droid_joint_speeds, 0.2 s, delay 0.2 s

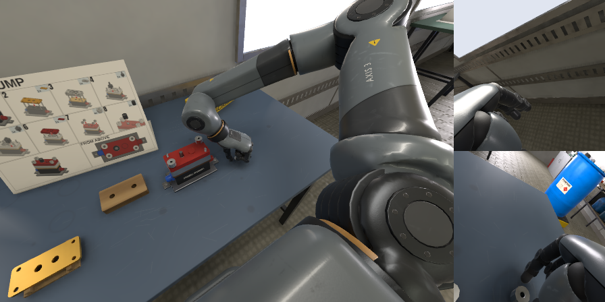R joints 107 71 -117 111 -80 98 -9, 408 -264 845, 0 -2 -100, -50 -86 2, 17, tips 17 23 123, 26 69 125, 6 44 72, -13 41 64. L joints -35 59 64 135 61 -101 45, 313 566 1011, 0 1 -100, -70 -71 -1, 96, tips 17 13 122, 29 -106 123, 6 -107 125, -18 -107 121. Torso joints 532. Base. Camera 117 -41 1285, 57 -35 -74, -52 -85 0

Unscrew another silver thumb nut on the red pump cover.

[0.27, 0.10, 0.14, -0.12, 0.41, 0.40, 0.15, 0.82, 0.000, 0.000, 0.000, 0.000, 0.000, 0.000, 0.000, 0.000, 0.000, 0.000, 0.000, 0.000, 0.00, 0.01, -0.01, 0.00, 0.00, 0.00, 0.01, 0.00, 0.000, 0.000, 0.000, 0.000, 0.000, 0.000, 0.000, 0.000, 0.000, 0.000, 0.000, 0.000, -0.001, 0.000, 0.000, 0.00]
